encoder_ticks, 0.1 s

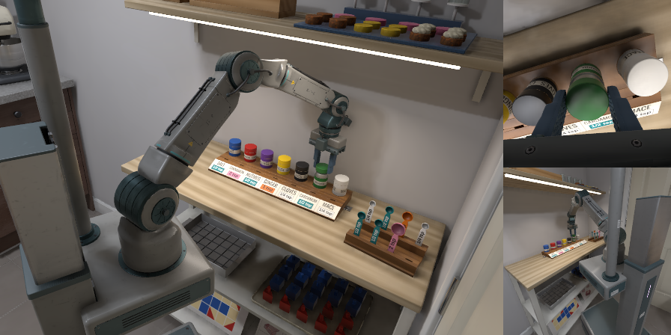R joints -17 44 -22 75 17 63 -18, 671 45 946, 0 -1 -100, 20 -98 1, 45. Torso joints 496. Base. Camera -134 -684 1544, 50 71 -50, 84 -55 6
1849,2552,1797,2907,2236,2766,1843,45,496,0,0,2048

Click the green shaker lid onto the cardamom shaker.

1851,2559,1800,2916,2238,2750,1841,35,496,0,0,2048
